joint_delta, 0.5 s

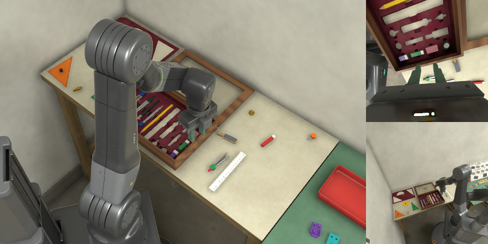R joints -47 24 109 1 47 -67, 349 219 79, -1 0 -100, 92 40 0, 32. Torso joints 370. Base. Camera 109 -518 1148, 16 59 -79, 97 -25 0

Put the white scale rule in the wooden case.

R612523500496480816500 B500500500
